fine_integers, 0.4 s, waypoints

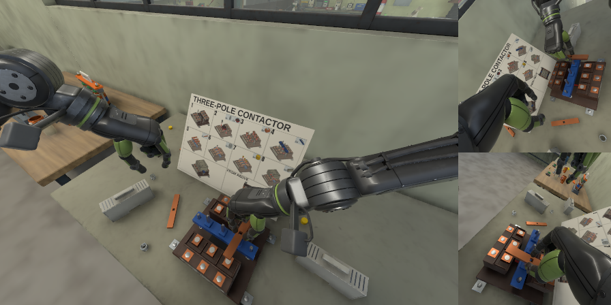R 261 -2 135, -20 11 -97, 44 90 1, 6, tips 17 31 124, 16 58 125, 7 45 62, -10 43 56, -22 41 51. L 338 198 252, 1 0 -100, -39 92 0, 18, tips 15 -24 125, 15 -70 126, 7 -43 74, -10 -40 66, -21 -39 59. Base. Camera 104 8 535, 72 7 -70, 9 -100 0
26056,-198,13520,-6576,-28434,-960,612,1687,3052,12357,1584,5800,12504,655,4528,6250,-999,4291,5599,-2179,4143,5081,33757,19849,25172,-6211,30718,47,1828,1518,-2362,12470,1508,-7039,12557,663,-4339,7388,-993,-4011,6609,-2129,-3909,5941,0,0,0

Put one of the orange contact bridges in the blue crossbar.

26206,82,13057,-6603,-28705,-731,0,1839,4509,11885,1886,4287,11998,650,4529,6240,-1011,4317,5585,-2142,4143,5076,33764,19921,25159,-6210,30720,35,1839,1522,-2353,12470,1495,-7007,12555,660,-4340,7398,-995,-4012,6624,-2132,-3925,5962,7,-8,2
